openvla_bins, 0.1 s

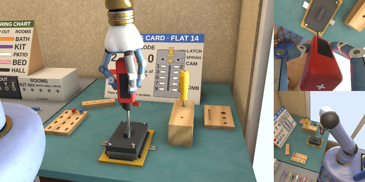R -23 -14 628, 7 92 38, 97 3 -25, 42, tips 0 -28 145, 28 16 146, -21 15 145. Base. Camera 1197, -4 -93 -36

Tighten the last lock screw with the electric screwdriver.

129 130 129 128 128 128 50 128 128 128 128 128 128 128 128 128 128 128 128
